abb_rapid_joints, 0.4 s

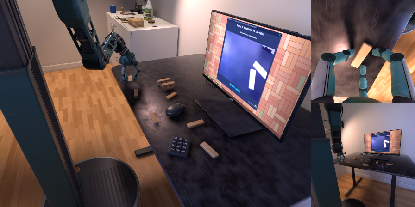R joints -61 17 84 -39 -90 -107, 337 327 755, 0 0 -100, -96 27 0, 53, tips 0 -34 153, 30 17 152, -30 17 152. Torso joints 655. Base. Camera 82 -748 1282, 31 78 -55, 93 -37 0
MoveAbsJ [-61.3,16.7,83.8,-38.8,-90.0,-106.6], vmax, fine, tool0;
g_MoveTo 52.6;
Set_thumb [0.0,-34.2,152.6];
Set_index [30.3,17.5,152.3];
Set_middle [-30.0,17.3,152.2];
Set_torso [654.9];
Set_base [0.0,0.0,0.0];

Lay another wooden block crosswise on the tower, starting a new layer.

MoveAbsJ [-61.3,16.7,83.3,-38.8,-89.7,-106.3], vmax, fine, tool0;
g_MoveTo 29.6;
Set_thumb [0.0,-23.6,152.6];
Set_index [19.6,11.1,152.3];
Set_middle [-19.2,10.9,152.3];
